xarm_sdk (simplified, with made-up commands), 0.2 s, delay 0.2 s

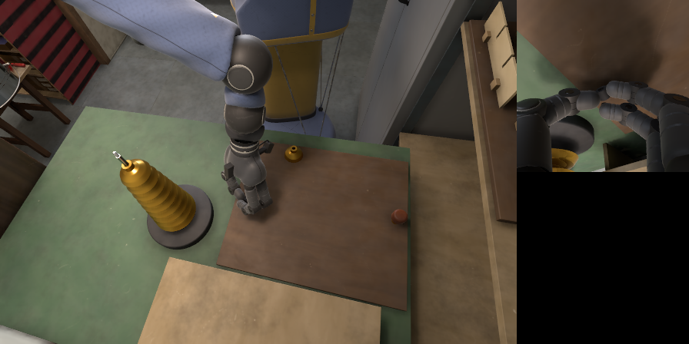R 768 -197 966, 29 -16 -95, 76 63 13, 2, tips 0 -15 158, 15 13 160, -15 6 158. Base. Camera 1039 -103 1624, -47 -7 -88, 5 99 -10
arm.set_servo_cartesian([767.9, -196.7, 965.5, 172.4, 17.6, 127.4])
arm.set_gripper_position(13)
arm.move_thumb(0.0, -15.0, 158.3)
arm.move_index(15.2, 13.3, 160.3)
arm.move_middle(-15.2, 6.2, 158.2)
base.move(0.0, 0.0, 0.0)

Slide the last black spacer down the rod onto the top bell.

arm.set_servo_cartesian([770.2, -194.3, 968.9, 166.3, 31.0, 132.0])
arm.set_gripper_position(0)
arm.move_thumb(0.0, -11.5, 156.6)
arm.move_index(15.2, 7.4, 157.4)
arm.move_middle(-15.2, 6.5, 158.0)
